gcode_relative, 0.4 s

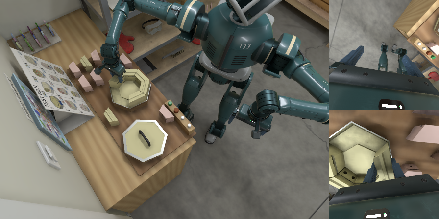R 349 -466 914, -1 0 -100, -11 -99 0, 39. L 380 201 1075, 0 0 -100, 0 -100 0, 110. Base. Camera 831 69 1872, -41 -21 -89, -48 88 2

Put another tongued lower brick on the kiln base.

T1 G91 G1 X-0.2 Y0.1 Z-5.4 A0.0 B0.0 C0.0 S29.4
